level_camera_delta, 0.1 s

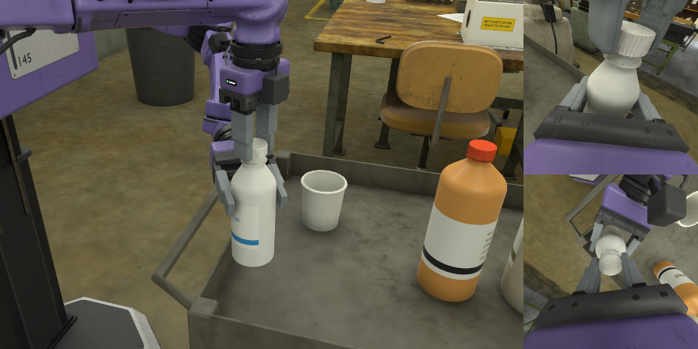R -4 314 635, 0 100 0, 64 0 77, 38. L 0 403 623, 28 26 -93, -96 0 -29, 72. Camera 1377, 1 50 87, 100 -2 0

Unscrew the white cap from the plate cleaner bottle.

R499498500500499500490 L500499500500500500490
